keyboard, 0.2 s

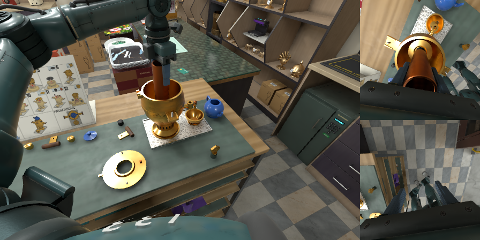R 386 233 85, 0 100 -1, 53 0 -85, 72. L -62 280 492, -1 100 1, 60 1 -80, 51. Base. Head 23 44. Camera 544, 0 70 72, 100 0 0

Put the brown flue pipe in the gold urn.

L> d1 f7 x10
